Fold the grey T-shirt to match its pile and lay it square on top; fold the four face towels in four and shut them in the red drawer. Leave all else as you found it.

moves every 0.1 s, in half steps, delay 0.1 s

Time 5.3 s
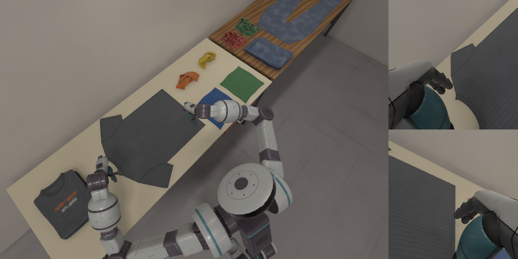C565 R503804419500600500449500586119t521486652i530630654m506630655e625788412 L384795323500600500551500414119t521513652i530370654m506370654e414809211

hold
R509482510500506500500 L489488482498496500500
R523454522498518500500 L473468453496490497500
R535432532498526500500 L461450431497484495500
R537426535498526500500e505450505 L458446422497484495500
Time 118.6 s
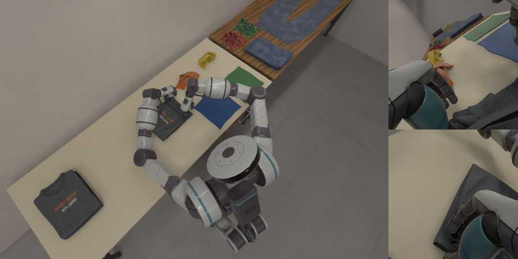C565 R502834448517597519434525430039t521528653i530588655m506588654e617780447 L466834482518597519434526430040t522473654i530412654m506412655e431814347

R511502510
R505500505m500501500
Ri500501499 L500502500t499499499
Lt499500499
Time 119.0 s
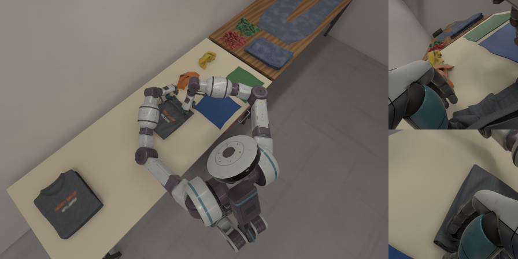C565 R504835450517597519434525430039t521528653i530588655m506588654e619780446 L468834484517597519434526430039t521471654i530412654m506412655e432813349

hold
L500500500
Ri500500501 Le494492499
Le483474495
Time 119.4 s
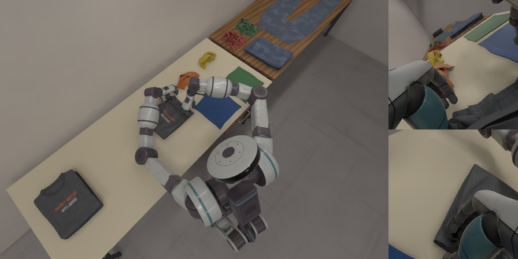C565 R504834451518597519434526430040t521528653i530589654m506588654e619780446 L468834484517597519434526430040t521472653i530412654m506412655e432813349

Ri500499501 Lt500501500e473456493
Le469448493
Le471446493
Le475446494
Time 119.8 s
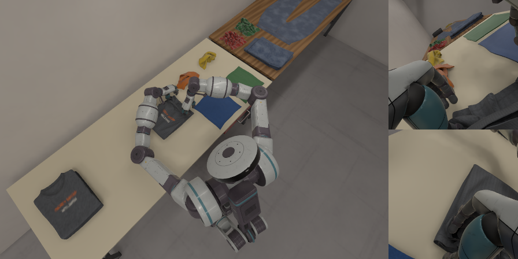C565 R504835450518597519434526430040t521528653i530588655m506588654e619780446 L468834484517597519434525429040t521473653i530412654m506412655e428806348

R500500500 Lt501500501e478444496
Le482444499
Ri500499499 Le484444499
L498500500t500499500e486446498
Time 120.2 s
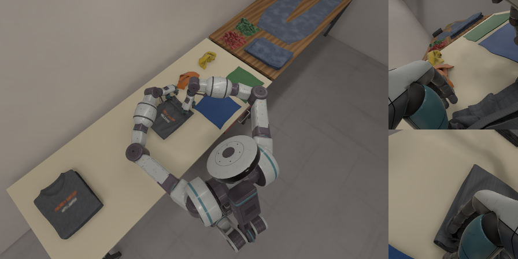C565 R504834450518597519434526430040t521528653i530588655m506588654e619780446 L468834484517597519434526430041t522473654i530412654m506412655e423794347

Le490448500
hold
Ri501501500 Le498484502
hold
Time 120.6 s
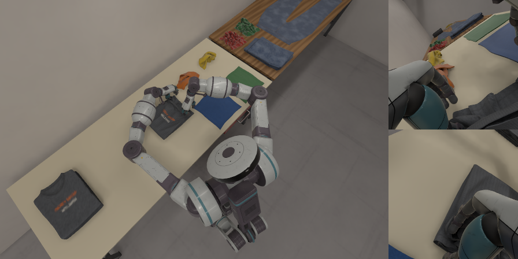C565 R504834450518597519434526430039t521528653i530587654m506588654e619780447 L468834484517597519434526430040t522472654i530412654m506412655e421785347

hold
hold
R503500505i500500501 L503502505
R509500510i499500501 L509500510t499500499
R510500512e508492499 L512500512
